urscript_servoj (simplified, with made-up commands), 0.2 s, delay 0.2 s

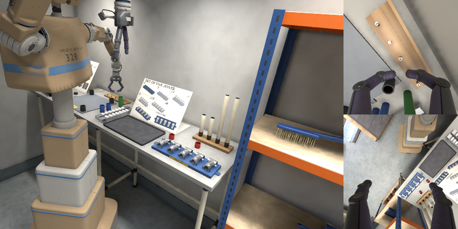R joints 149 12 -121 86 -83 57 61, 364 -187 541, 0 0 -100, 0 100 0, 126, tips 0 -74 146, 0 74 147. L joints 65 92 -136 68 -21 22 -76, 72 704 75, 0 -1 -100, 92 39 -1, 19, tips 0 18 130, 0 -17 131. Torso joints 699. Base. Camera 597 -1042 670, -1 92 -39, 99 6 10
right: servoj([2.5970, 0.2086, -2.1143, 1.5025, -1.4565, 1.0017, 1.0625])
right: rq_move(0)
right: set_thumb([0.000, -0.074, 0.146])
right: set_index([0.000, 0.074, 0.147])
left: servoj([1.1424, 1.6010, -2.3761, 1.1803, -0.3664, 0.3844, -1.3295])
left: rq_move(217)
left: set_thumb([0.000, 0.018, 0.130])
left: set_index([0.000, -0.017, 0.131])
set_torso([0.699])
set_base([0.000, 0.000, 0.0000])

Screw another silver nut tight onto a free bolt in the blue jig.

right: servoj([2.6003, 0.2081, -2.1159, 1.5018, -1.4591, 1.0052, 1.0588])
left: servoj([0.8277, 1.4586, -2.3670, 1.0397, -0.0351, 0.4524, -1.0781])
left: rq_move(216)
left: set_index([0.000, -0.018, 0.131])
set_torso([0.698])
